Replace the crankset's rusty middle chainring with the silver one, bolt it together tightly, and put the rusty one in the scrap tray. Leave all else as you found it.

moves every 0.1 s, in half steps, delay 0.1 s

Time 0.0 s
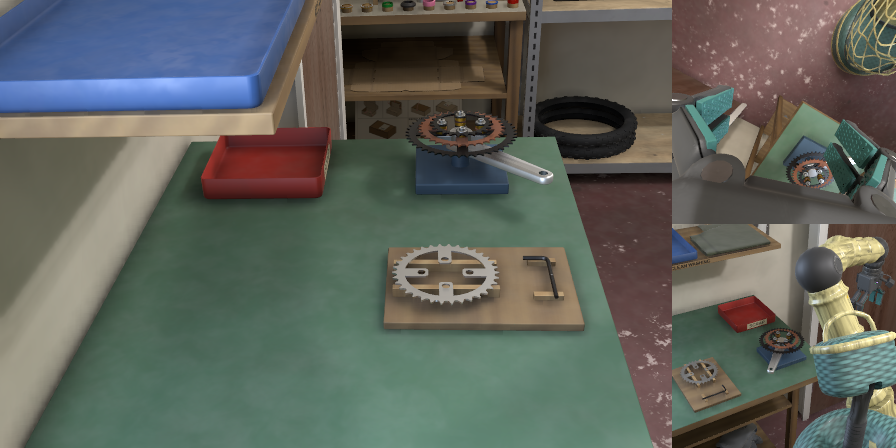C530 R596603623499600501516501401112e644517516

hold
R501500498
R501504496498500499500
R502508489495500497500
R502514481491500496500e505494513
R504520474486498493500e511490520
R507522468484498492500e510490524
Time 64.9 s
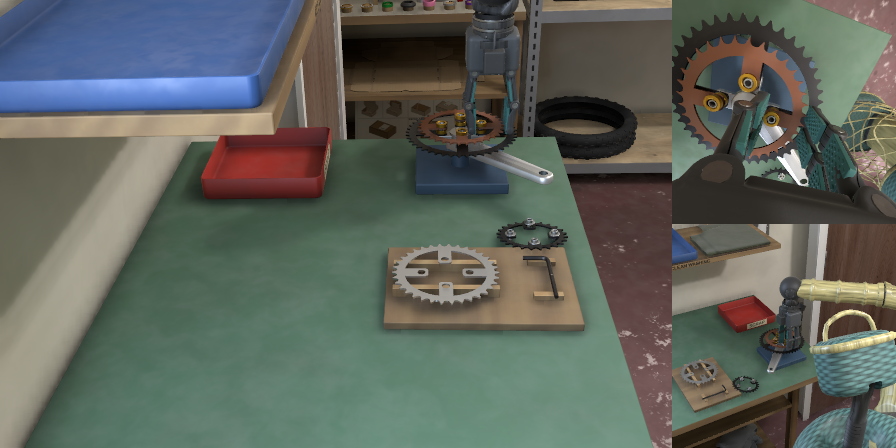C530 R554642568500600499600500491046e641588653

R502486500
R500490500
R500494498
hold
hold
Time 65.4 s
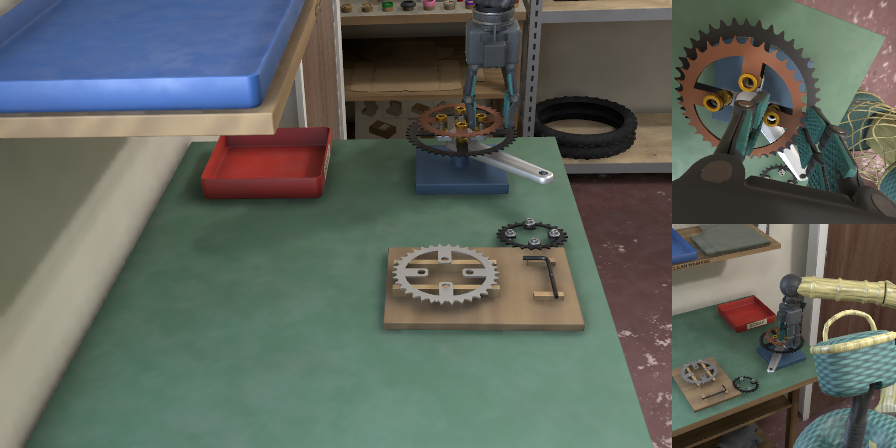C530 R554640568500600499600500491046e641587652

R501496498500500502500
R501492496
R498486492
R494484483
R491486473
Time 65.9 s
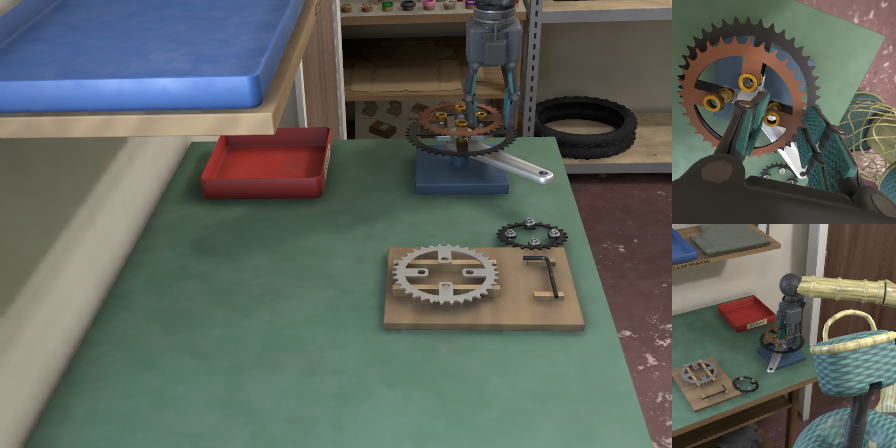C530 R554639568499600499600501491046e641586652

R487490462498500500500e476486479
R482494453496500501500
R478498444496500501500
R478498435496500501500
R477498431496500501500
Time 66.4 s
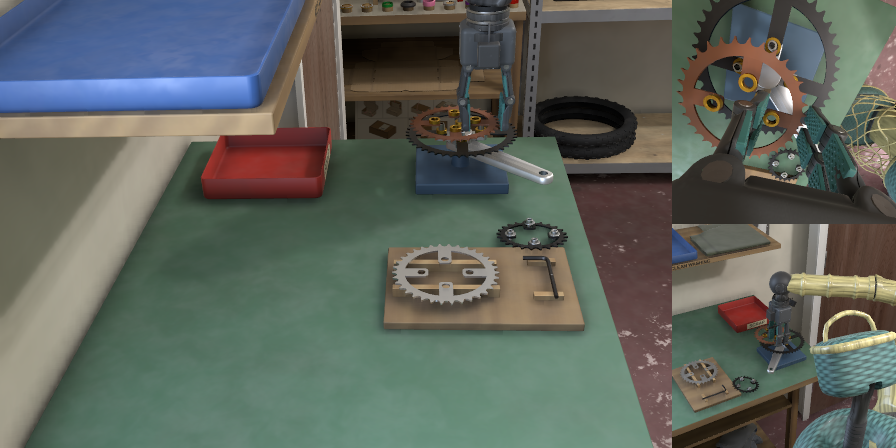C530 R550637557500600497600500491046e634580645

R475500430494500501500e459480458
R473506430e457486459
R475512432495500503500
R478520433
R479526437496500501500
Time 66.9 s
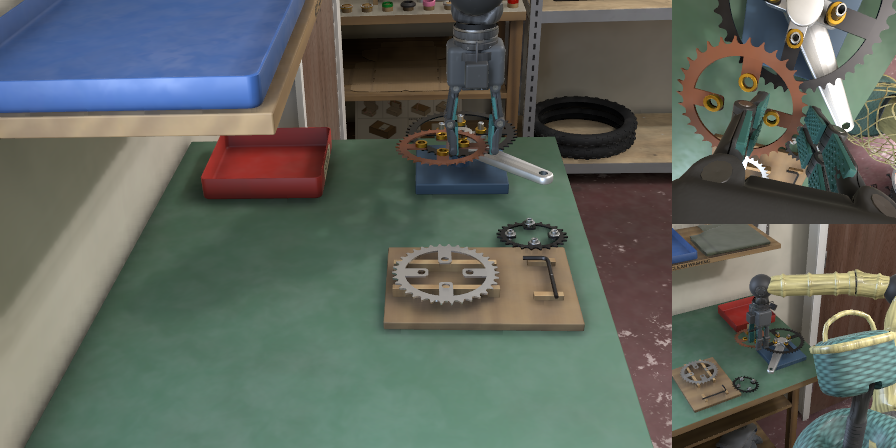C530 R543639538499600494600500491046e623575633

R481542447496500501500
R484552459e468514477
R489554470496500501500
R492550475
R493542481
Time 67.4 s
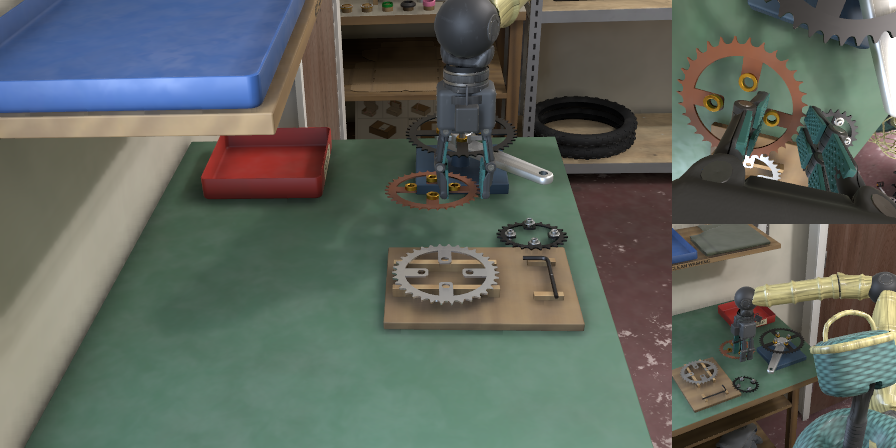C530 R538650525500600491600500491046e613575624

R496536484499502502500
R498526490
R499516494
R499508496
hold
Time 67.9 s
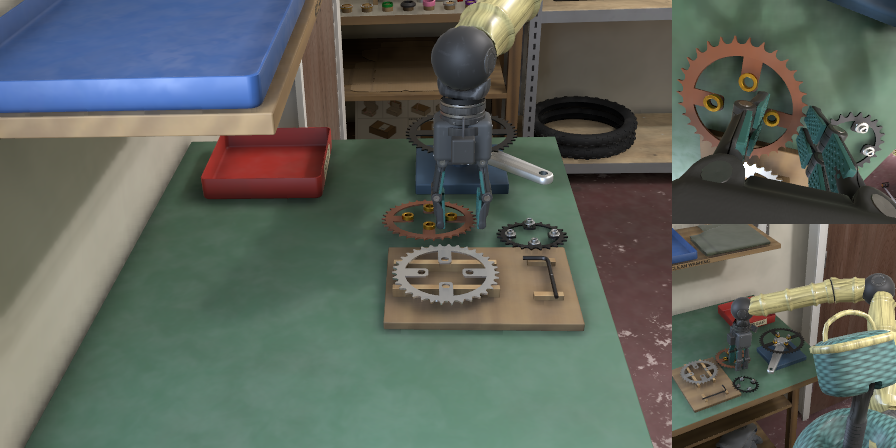C530 R537659521499599489600500490046e609577621

hold
hold
R502500500
R502504500
R500508500500498500500
R500510498e494512501
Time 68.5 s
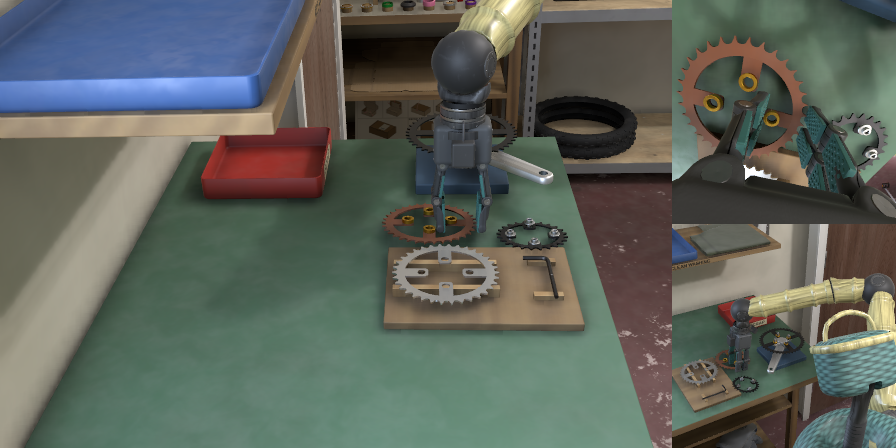C530 R537661521499599490600500490046e609578621

R500510498
R500510500
R502508500
R502498500
hold
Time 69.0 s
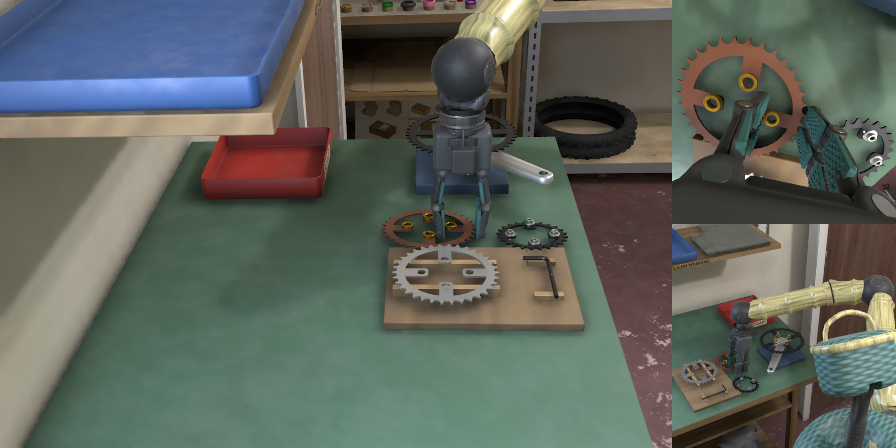C530 R537663521499599489600501491046e608579622

hold
hold
R500498498
hold
R500498500500500500510
R502498500500500500504
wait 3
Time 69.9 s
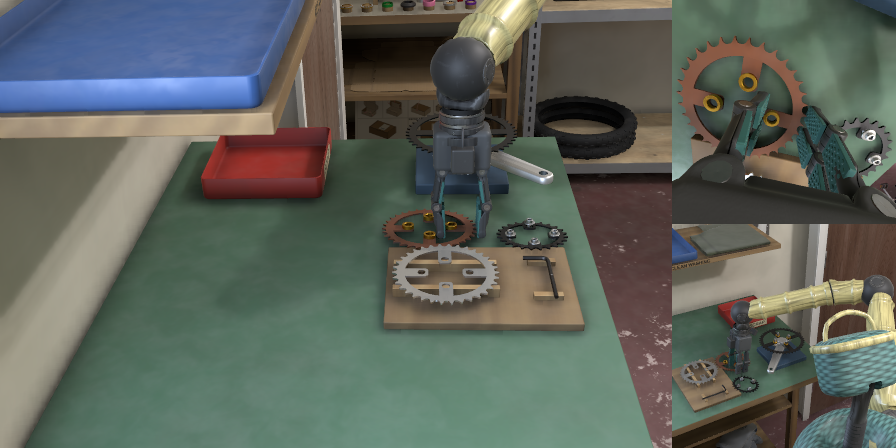C530 R537663521499599489600500491046e608579621

hold
hold
R500490498
R500476498
R499462494500492500500
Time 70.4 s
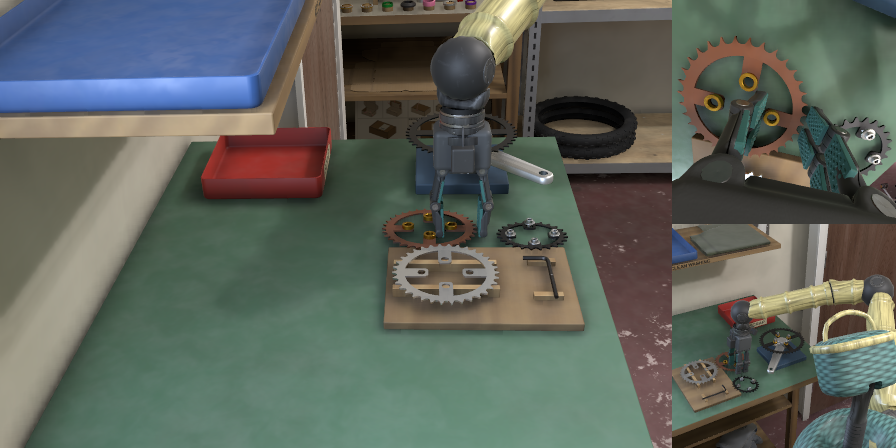C530 R537662521499599489600500491050e608579621

R497458488502480500500
R491466469504448501500e479498472
R484480450506414501500e460508454
R480490441507396502500e453510443
R479494437507392504500e452512440
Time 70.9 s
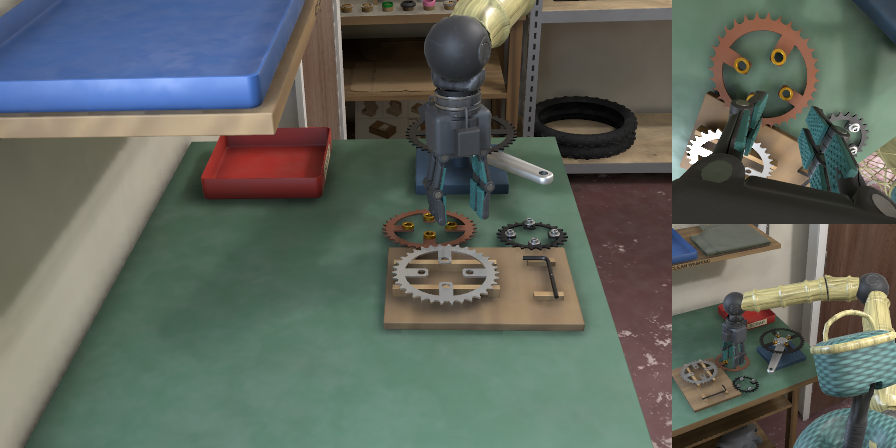C530 R535653515502600492596500529050e605577615

R481496437505390505500e457514442
R481500439503392505500e463514447
R483502448501408506500e469514458
R486502460501428506500e476516471
R492500475501456504500e488508482
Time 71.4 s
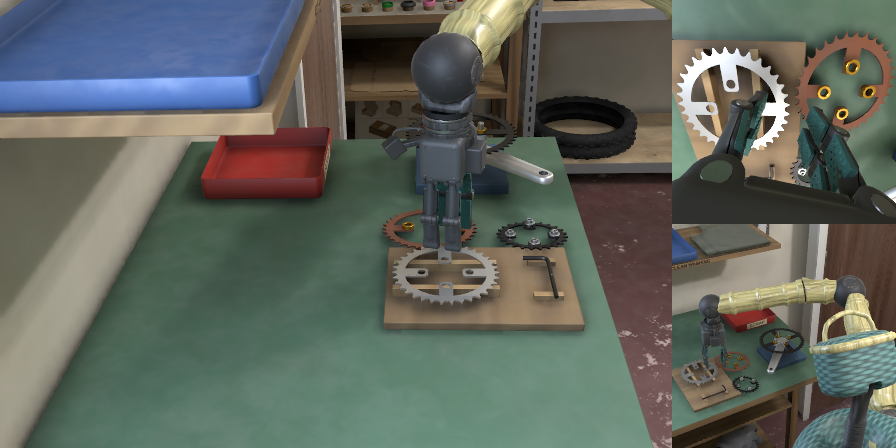C530 R530653499501600499529500596050e594581601

R498502490500482500500
hold
hold
R500510500
R500522500500500502500
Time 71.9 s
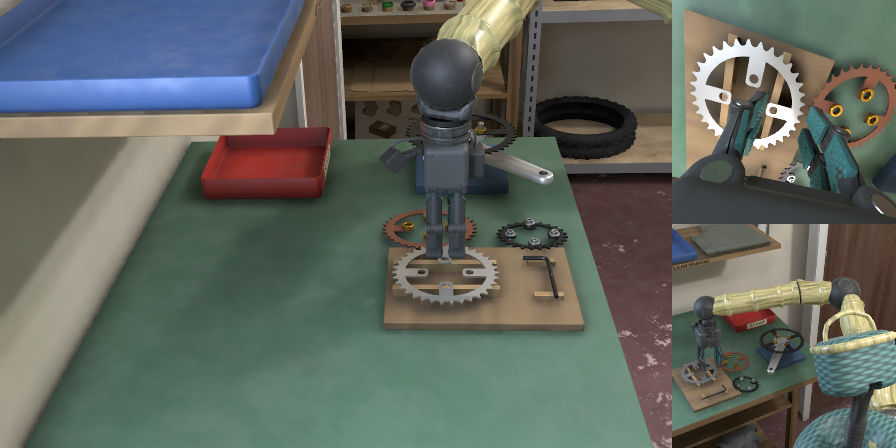C530 R529653496500600500509500600050e592582598

R500524500
R500516500
R502508500
hold
hold
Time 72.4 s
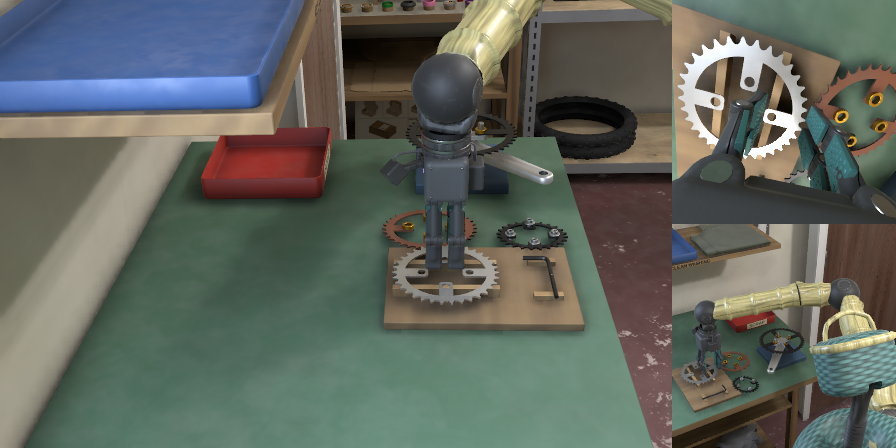C530 R528658496500600500509500600050e591583598

hold
hold
R500500500500500500489
hold
hold
hold
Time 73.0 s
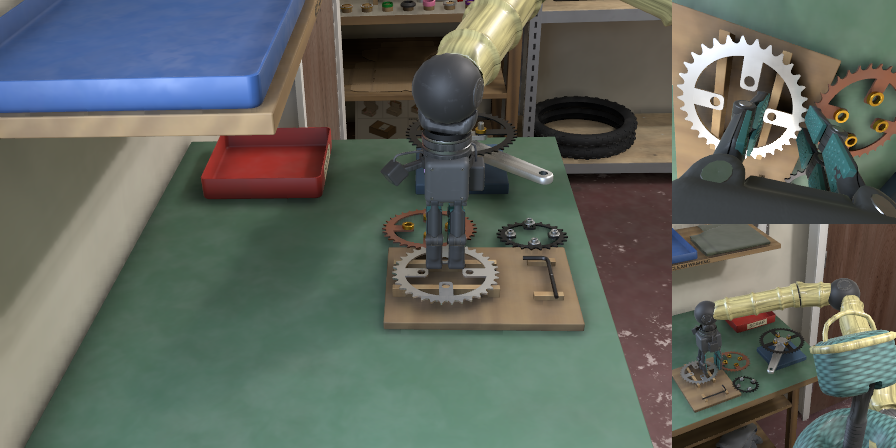C530 R529658496499600500509500600046e591583598

R500498498
R500496498500500500504
R500492500
R502486500
R502484500
hold
R500496498
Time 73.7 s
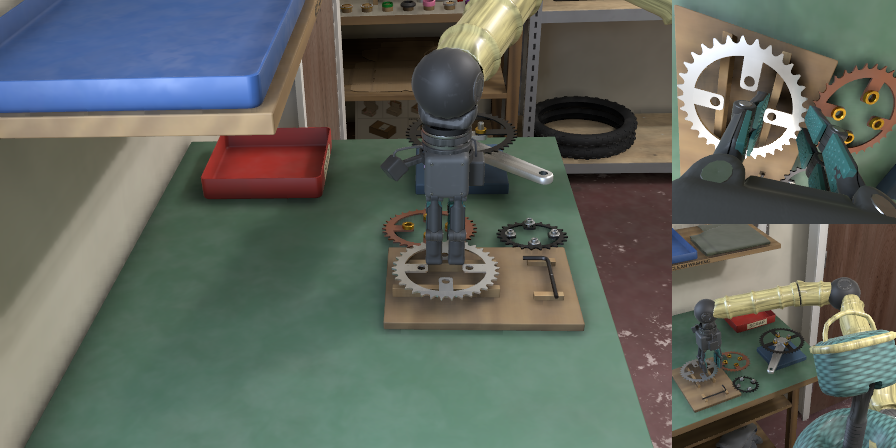C530 R529656496499600500509500600046e592582598

hold
hold
R503486512
R507472529e515498529
R512466557498500500500e527502553
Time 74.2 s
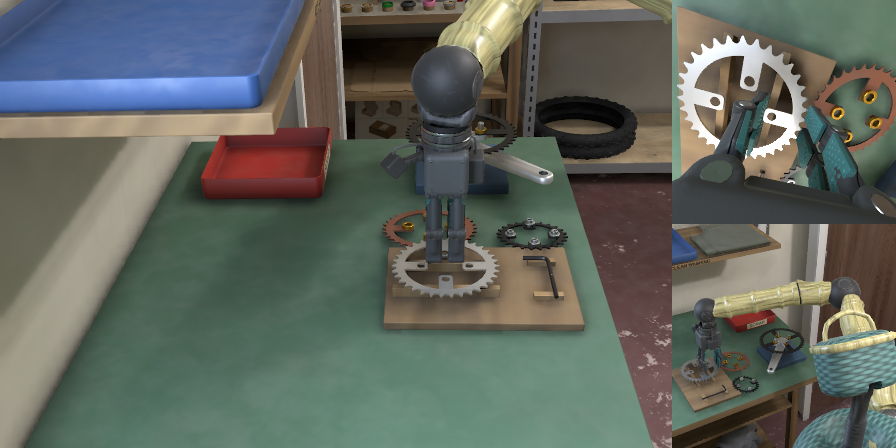C530 R528655497500600500509500600046e592582599

R515468581e539500569
R519466596e550500578
R521462604e555504581
R522462608e557508581
R520464608e558510577
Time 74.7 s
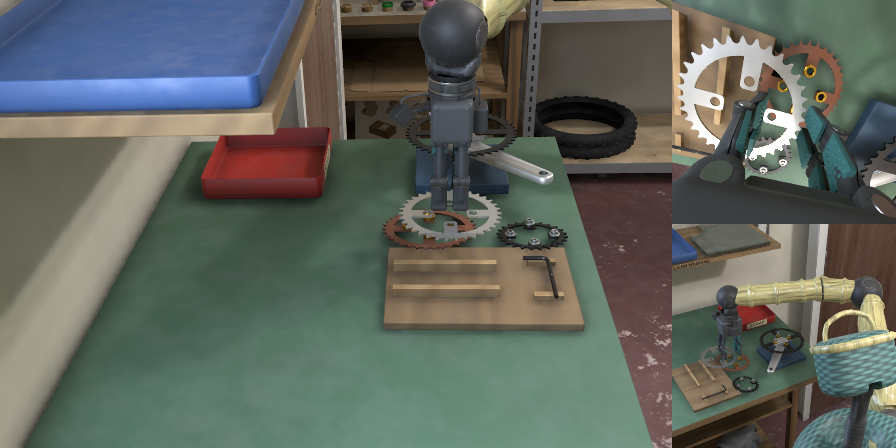C530 R533645519499600499509501600046e604582618

R520464608e562514576
R521466610e563518571
R521472610e562522569
R521482612e564526567
R521490612e563532563
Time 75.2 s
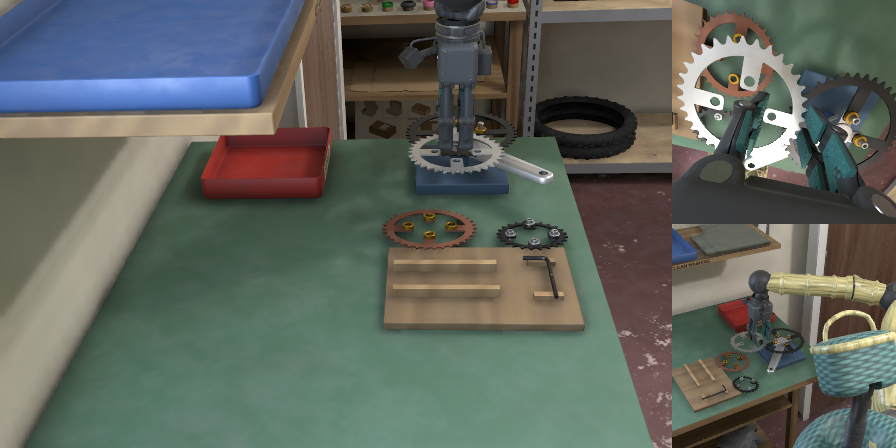C530 R538637549499600499509501600046e620587638

R523498610e560542560
R521502602
R516508585
R509516555
R505522530
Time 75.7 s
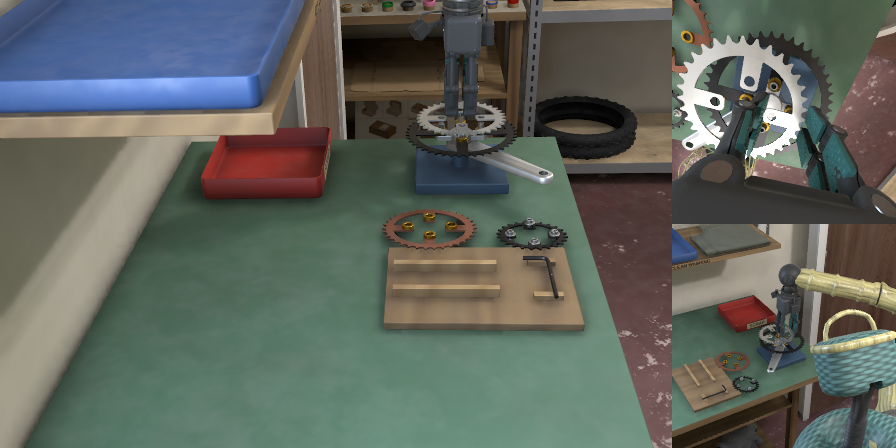C530 R543637577499600499509501600046e636597653

R503516512500502500500
hold
R501496498500500500500
hold
hold
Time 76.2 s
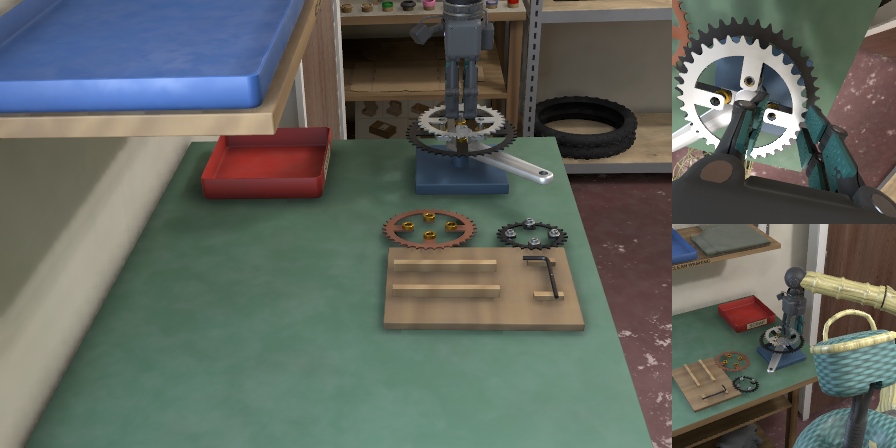C530 R544640581499600499510501600046e639599655

hold
R500500500
R500502498
R501504498
R501506498
R501506498
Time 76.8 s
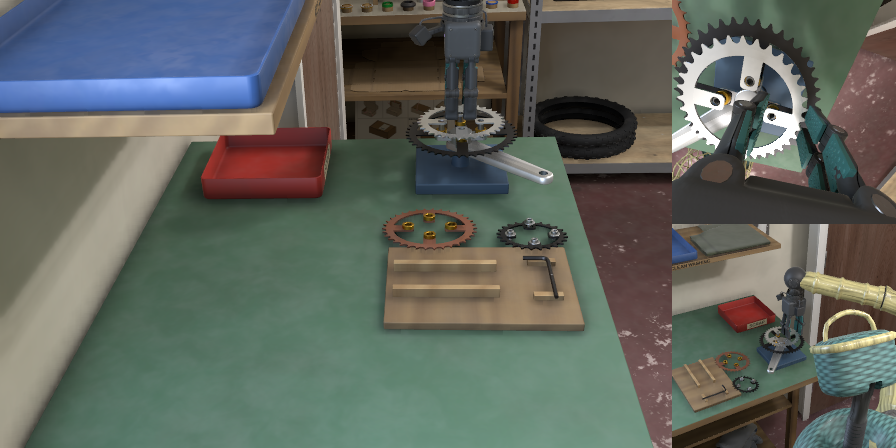C530 R544641581499600499510501600046e638599655

R500508498
R500510500
R500510500
hold
R501498498
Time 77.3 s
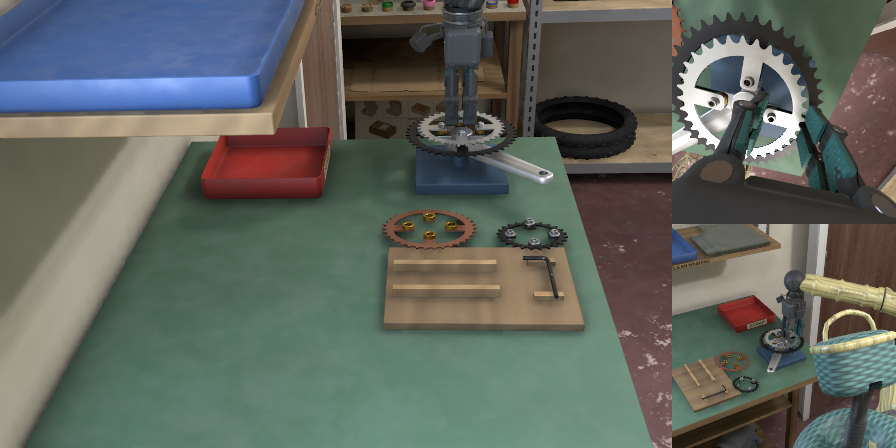C530 R544643581499600499510501600046e639600656

hold
hold
hold
hold
hold
R500498500500500500510
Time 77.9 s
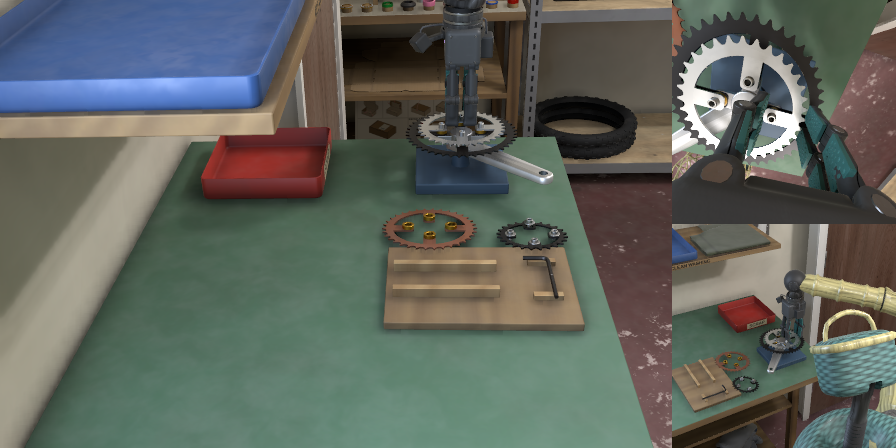C530 R544643581499600499510501600046e639600656

R500498500500500500504
hold
hold
hold
R501486498
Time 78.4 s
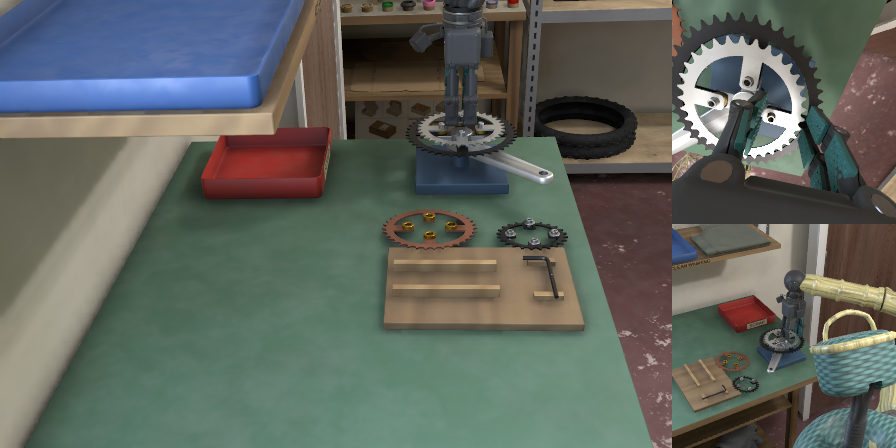C530 R544643581499600499510501600050e639600655

R501470498
R501472498
R501488498
hold
hold
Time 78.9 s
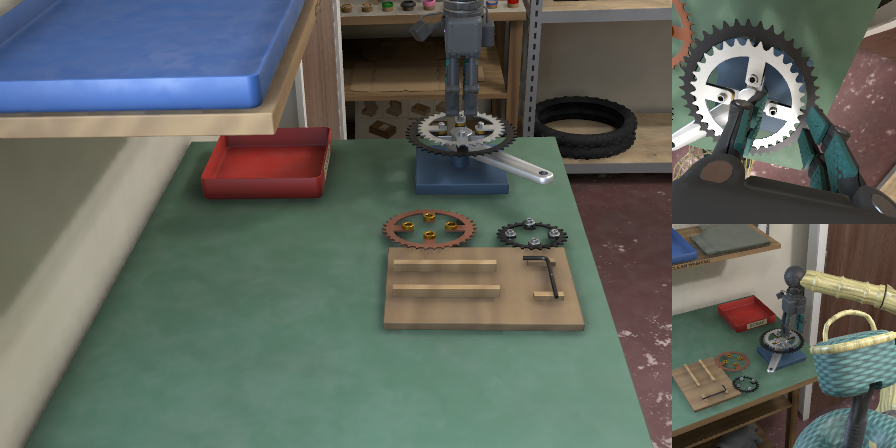C530 R544639581499600499510501600050e639598655

R496492483500506500473
R491486463500514498500
R485488438498524499500
R480494416498534499500
R474496399495542497500e442462446
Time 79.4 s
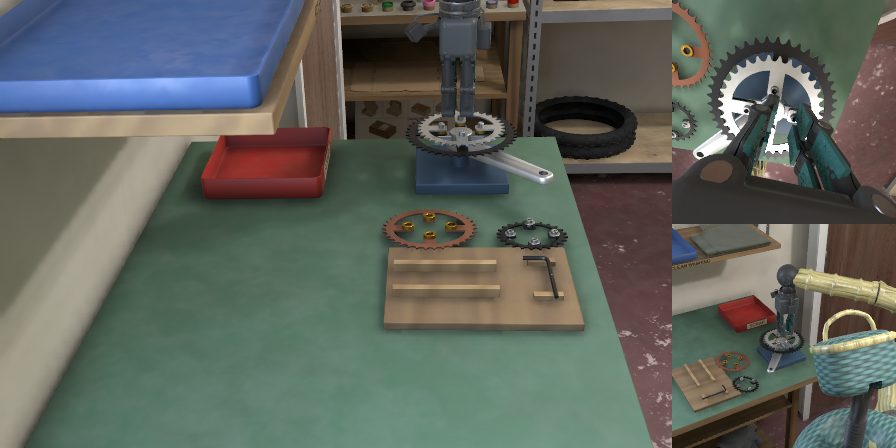C530 R541637571500600498523502597023e634594651

R471498390495544497500e438466441
R473504387496544499500e439466437
R473512387494546499500e444470438
R473532396494542501500e449480442
R476554409494536501500e453494450
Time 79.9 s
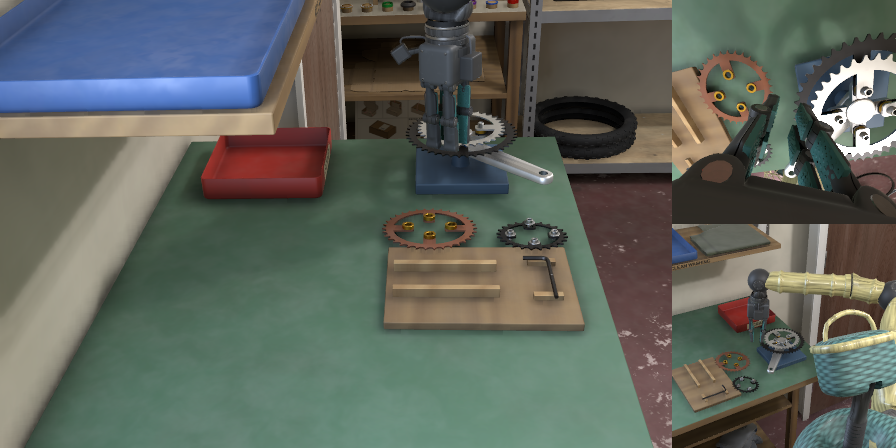C530 R534639542501600493561505579023e618584635

R481568431494528501500e460506462
R488570449496522501500e469514475
R492556469498514500500
R495538481498508500500
R498516490
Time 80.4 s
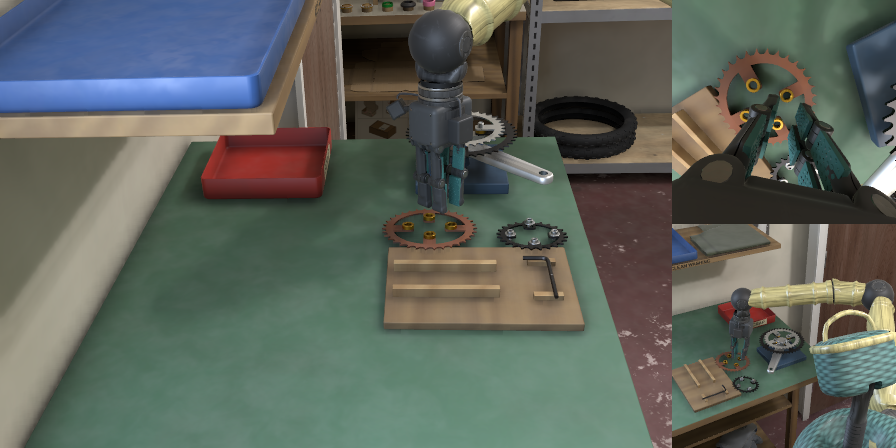C530 R530655527500600491576506565023e608585624

hold
hold
R502510500
R501522498499500502500
R500524500
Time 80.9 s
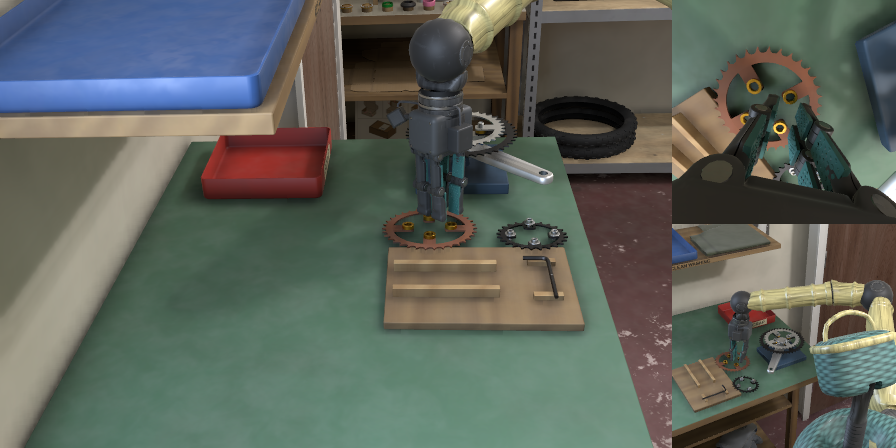C530 R530658526499600490576507564023e607586624

R500518500500500500500
hold
R501502498
hold
hold
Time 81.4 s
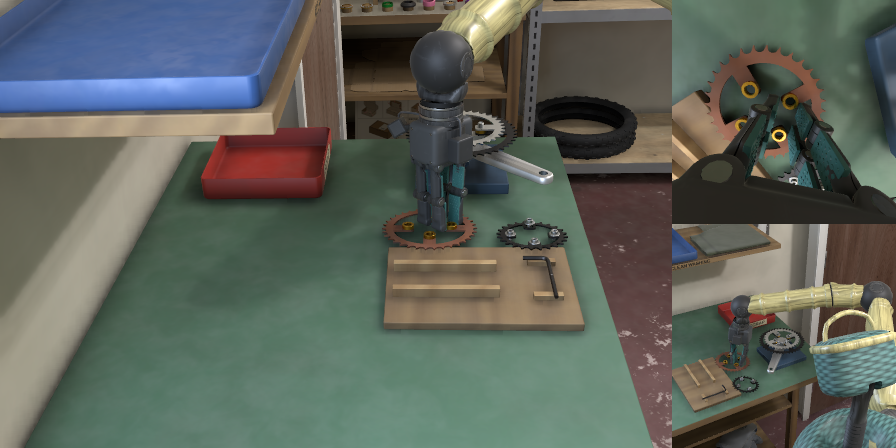C530 R530662526499599490576507564023e606587624

R500498500500500500491
hold
hold
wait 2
R500494498
R500488500
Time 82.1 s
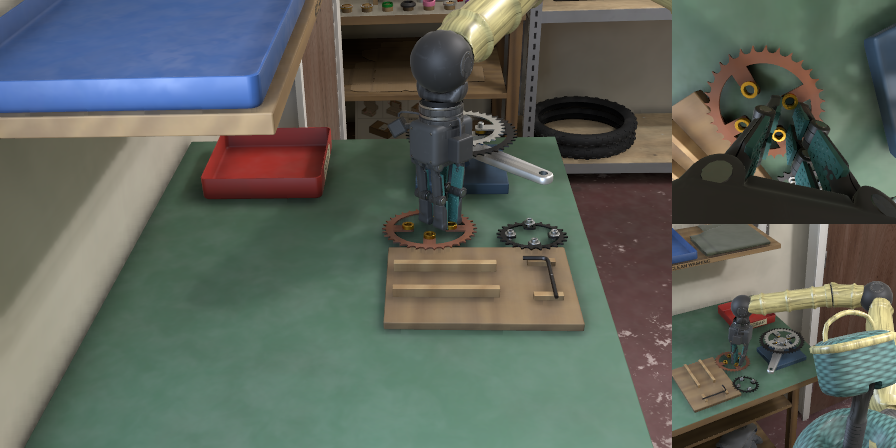C530 R530661526499599490576508564017e607587624

R503472505
R508454517e515492513
R514432534502500500500e529488526
R521416553504500499500e541480533
R528416573506500499500e552486545
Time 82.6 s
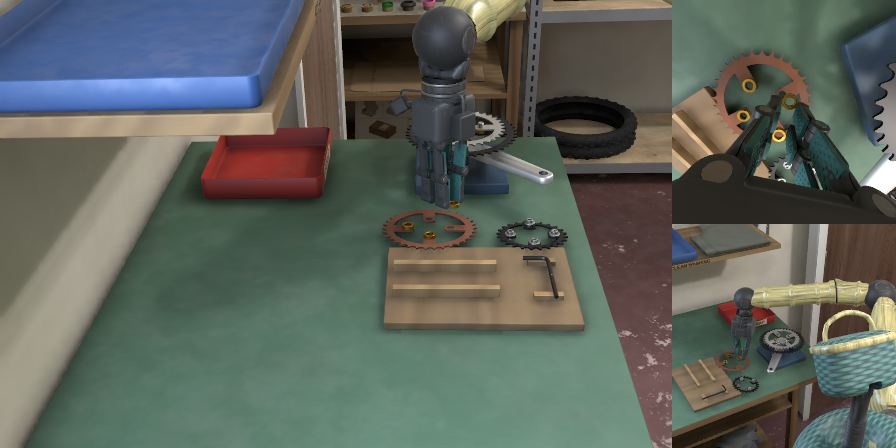C530 R531652530499600490576507564017e610585627

R535430592506500499500e561498557
R541458609506500499500e567514566
R545482617508500498500e568526568
R543496611508500498500e565534564
R538502598508500498500e559536556
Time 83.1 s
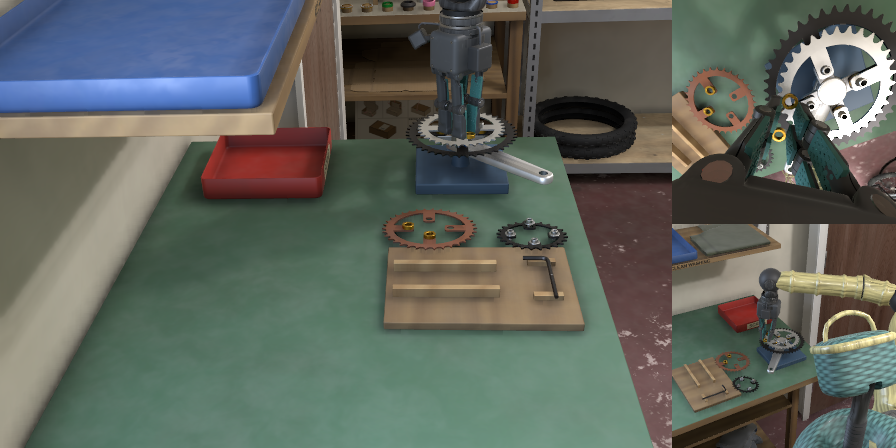C530 R541637556499600495576504564017e627586643

R527510570
R517516543504502499500
R507512519
hold
hold
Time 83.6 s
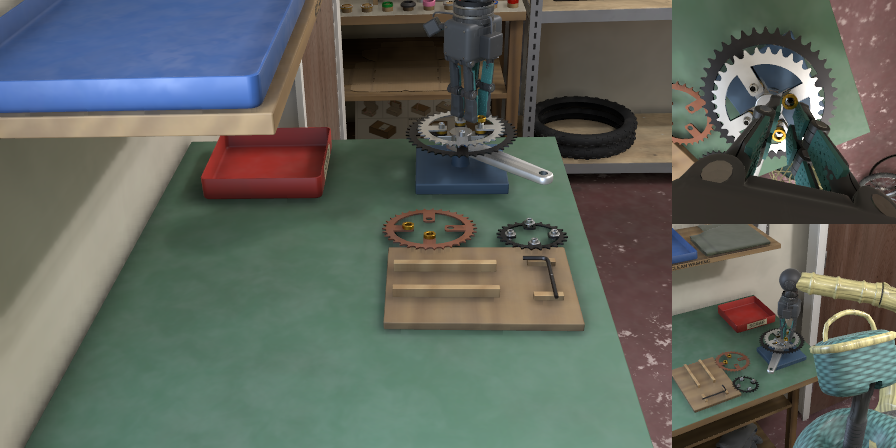C530 R547639573499600499577502564017e638593653

hold
R502500500502500500500
R502502500
R501504498
R501506498
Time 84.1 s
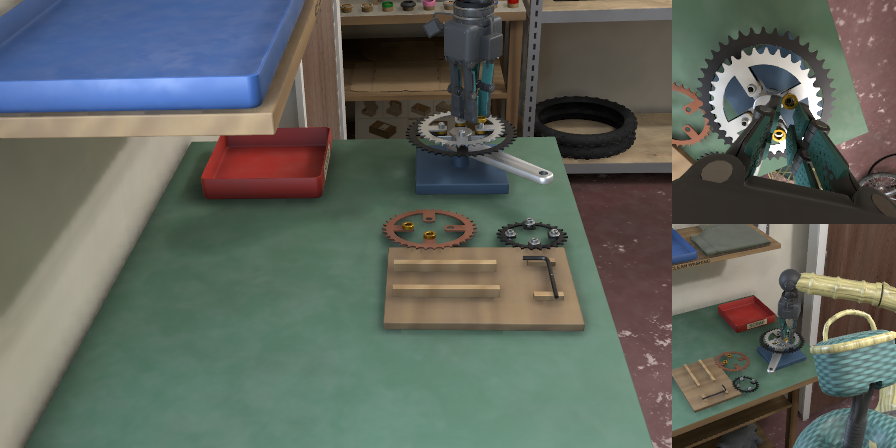C530 R547639573499600500577501564017e638593653

R500508498
R500510498
R501508498
R502504500
hold
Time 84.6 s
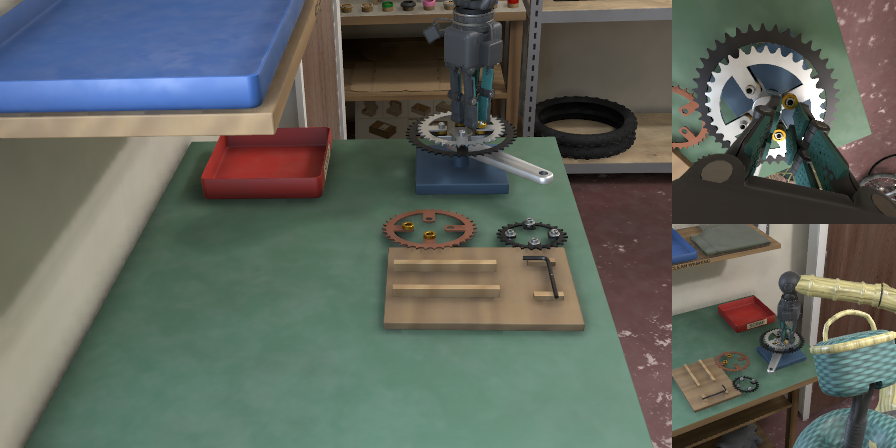C530 R547642573499600500577501564017e637594653

hold
R500500498500500500506
hold
hold
R502490500
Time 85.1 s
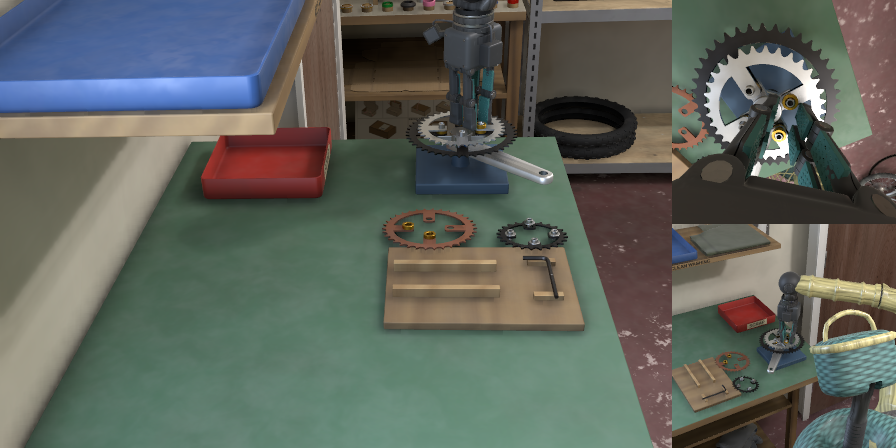C530 R547642573499600500577501564023e637594653

R502476500
R495472489
R488480474
R476490452498500500500
R467494430496500501500e453474458
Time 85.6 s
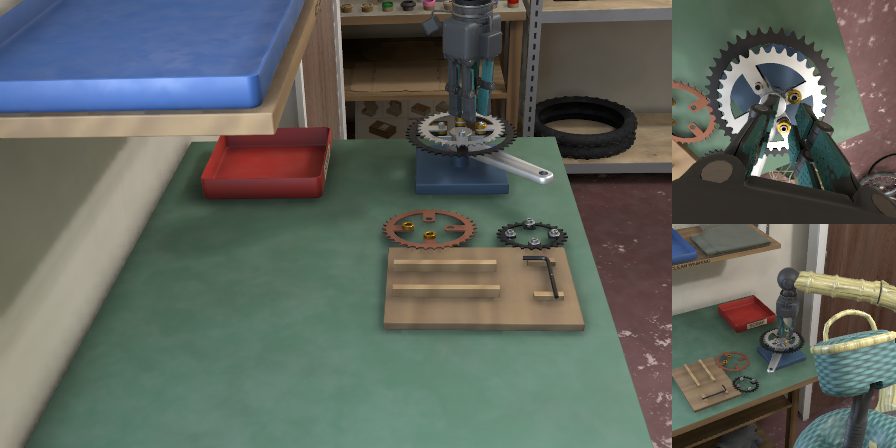C530 R546637570499600500577501564023e636591651

R460498411496500501500e440472447
R453502400494500501500e435470437
R453512398494500501500e434474432
R453526398494500501500e434484432
R452542403494500501500e434494434
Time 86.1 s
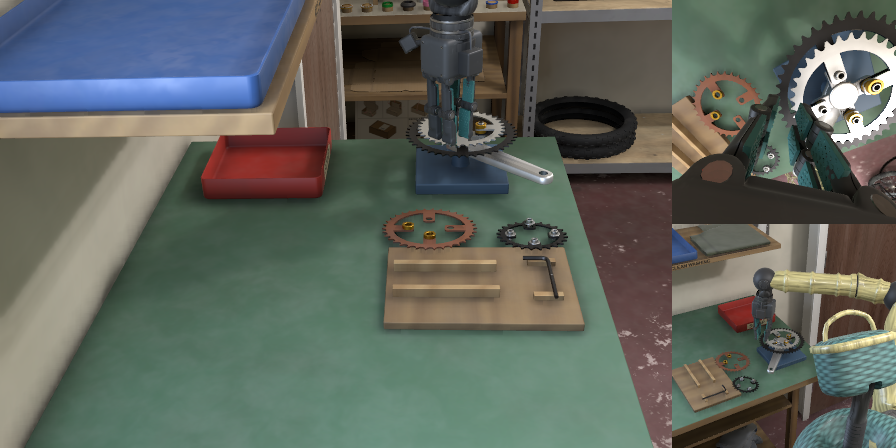C530 R535638547499600496577503564023e620583636

R455556410494500501500e439500437
R462558421494500501500e447510445
R466554430e453514452
R474544445497500503500
R482530461
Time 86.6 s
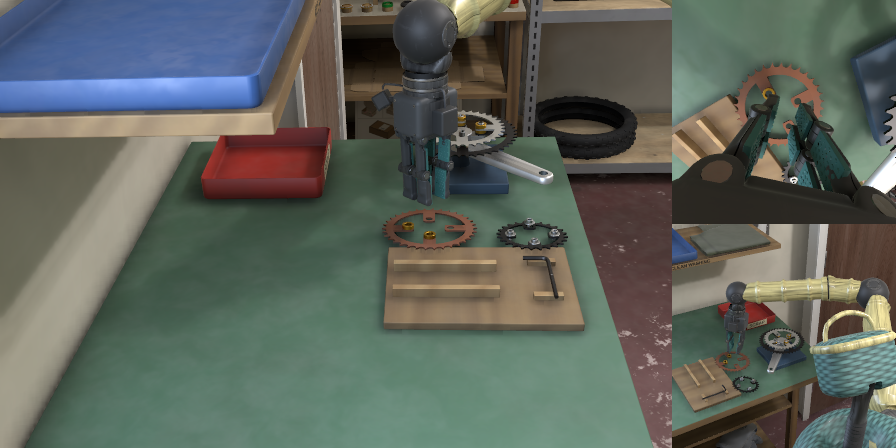C530 R524651524500600492577506564023e604583619

R491514482
R496504493
R500500500498500500500
hold
hold
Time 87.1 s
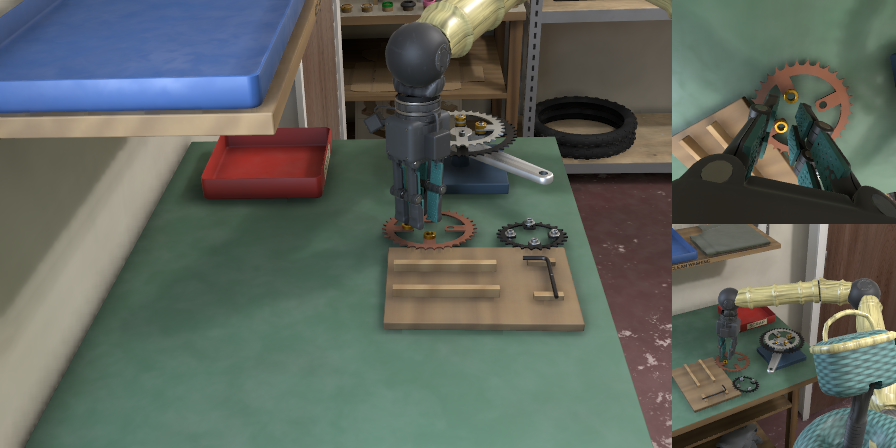C530 R521656518499600490577507564023e600584615

hold
R500512500
R502524500
R502524500500498500500
R500516498
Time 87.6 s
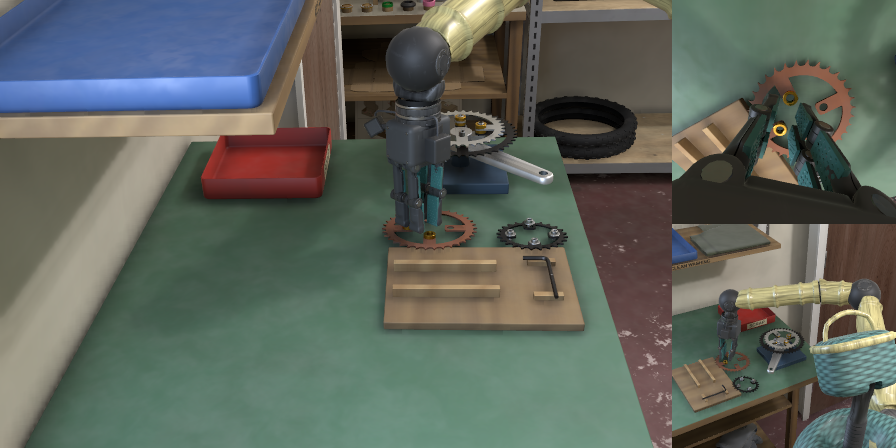C530 R521658519499600490577507564023e600585615

R500508498
hold
hold
hold
R502498500500500500491
hold
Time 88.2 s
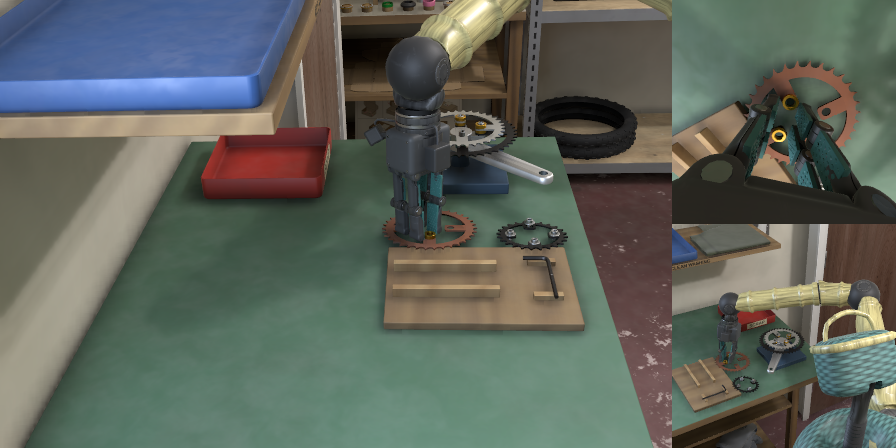C530 R521661519499599490576507564023e600586615

hold
hold
R500498498
R500492498
R503480503
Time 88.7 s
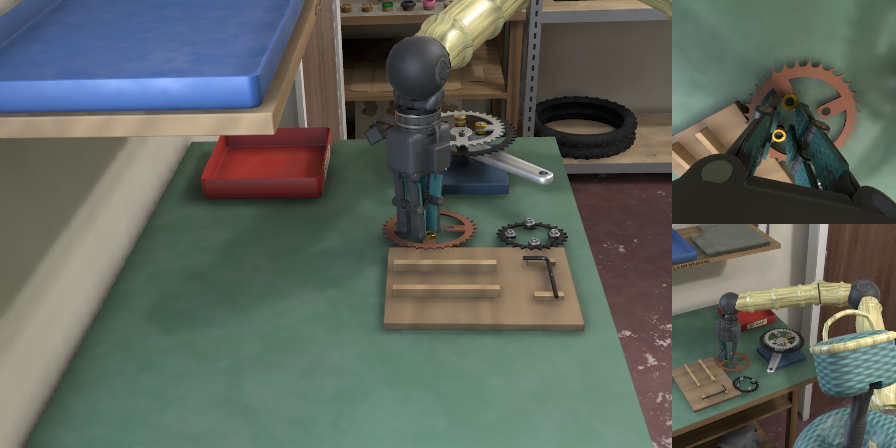C530 R521660519499599490576507564017e600586615

R505466511e511494512
R513454530502500501500e523492525
R522446556504500499500e537488541
R531438579504502499500e550486554
R535434592506502499500e558490560
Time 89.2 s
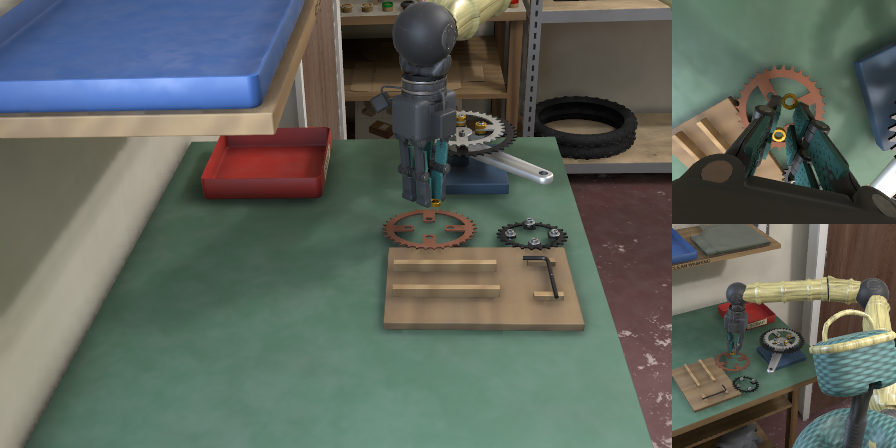C530 R525649528499600492576506564017e605583620

R539440600508500498500e563494563
R540452606508500498500e563504565
R540468606508500498500e563514565
R537486600506500499500e557522558
R530502579506500499500e544522545
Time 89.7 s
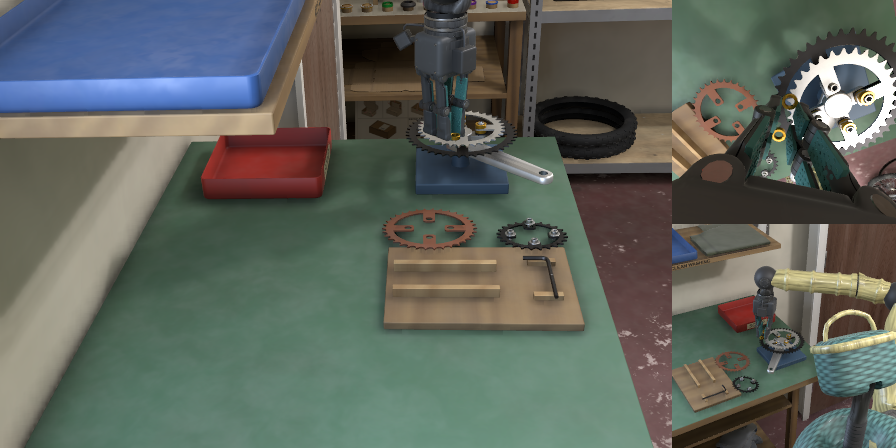C530 R535637555499600497577503564017e622584638

R521512551
R510514526
hold
hold
R500498498502500500500
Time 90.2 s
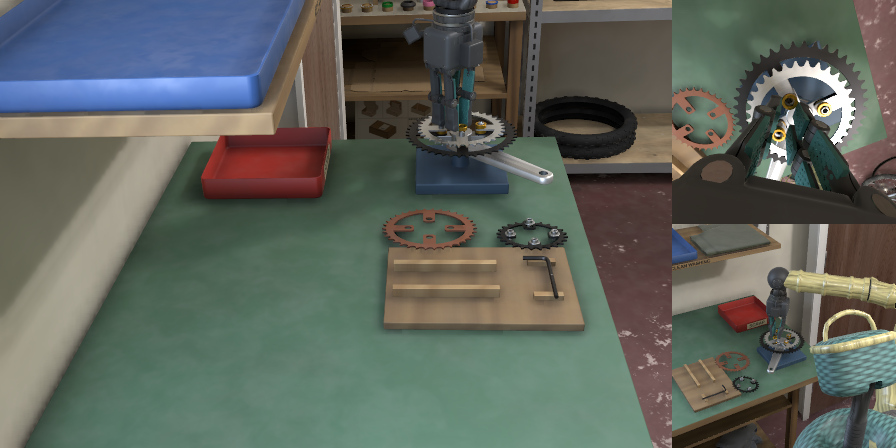C530 R538639565499600499577501564017e630588646

hold
R502500500
R502502500
R501504498
R501506498
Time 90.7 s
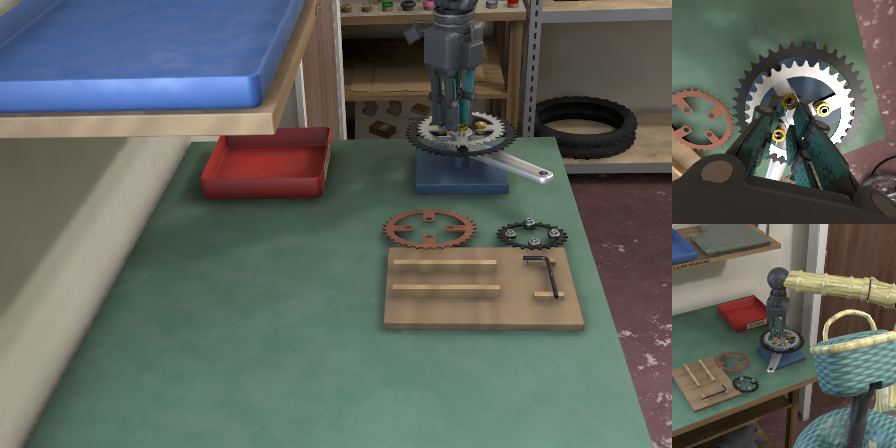C530 R539639566499600500577501564017e629588646

R501508498
R500510500
R500510500
hold
hold
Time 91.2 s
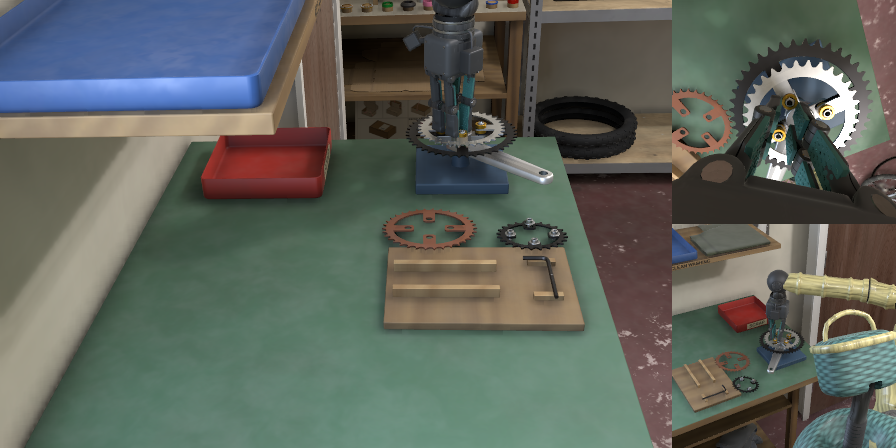C530 R539642565499600500577501564017e629589646

R500500498500500500510
R500500498500500500506
hold
R502498500
hold
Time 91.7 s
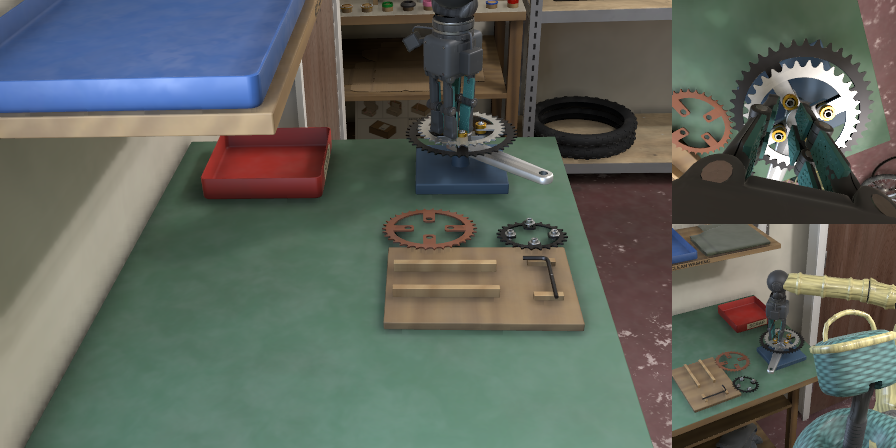C530 R538642565499600499577501564023e629589646

R500490500
R500478498
R501476498
hold
hold
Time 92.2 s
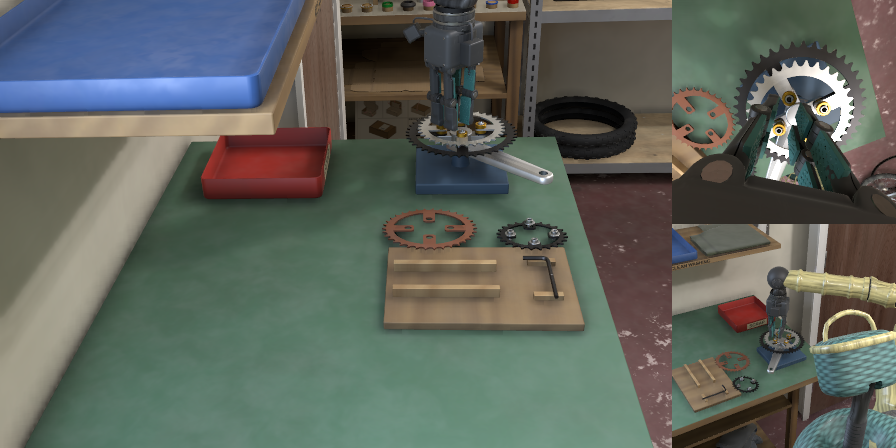C530 R539638565499600499577501564023e630587645

hold
R501498496500500498540
R508492484500506498540
R515490468500514498540
R526492444498524499540e488488486
